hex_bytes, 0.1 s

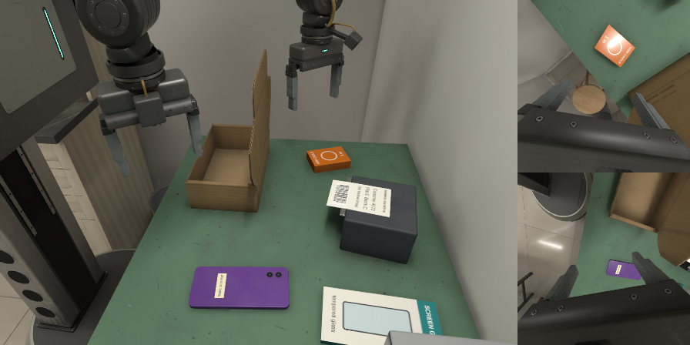R -156 294 421, 1 100 0, 92 -1 39, 98. L 113 348 713, 1 100 -9, -84 -4 -55, 110. Base. Camera 474, -2 61 79, 100 3 0

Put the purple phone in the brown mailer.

79484C84480D8059DC1BF8DB8008867F683994D000800800800
